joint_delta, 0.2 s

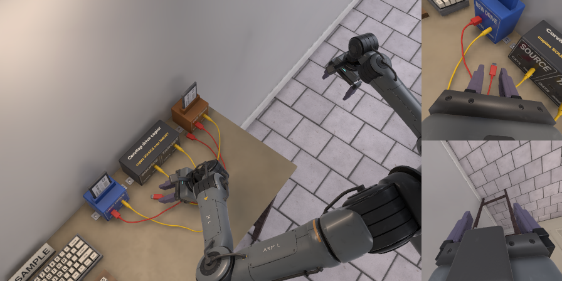R joints 17 -5 -7 88 11 -101 77, 536 -163 963, 6 9 -99, -98 -18 -7, 94. L joints 12 56 -46 91 -10 -74 -60, 457 529 901, 31 67 -67, 91 -42 0, 35. Torso joints 577. Base. Camera -33 632 2144, 42 -23 -88, -45 -89 2

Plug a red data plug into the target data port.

L499498503500498500499500 B500500500
